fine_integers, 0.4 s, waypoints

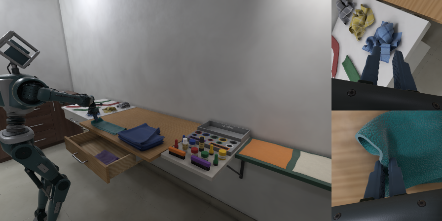R 527 -4 855, 12 -6 -99, 9 -99 7, 8. L 456 270 992, 79 -19 -58, -61 -28 -74, 20. Base. Camera -189 -1526 1403, 71 64 -29, 66 -75 -1
52661,-446,85545,30646,1462,1797,757,45610,27026,99229,-19187,15730,-11541,1993,0,0,0

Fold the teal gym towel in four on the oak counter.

52922,-2541,88795,31119,1373,1975,340,45598,27014,99252,-19186,15726,-11541,1993,0,0,0
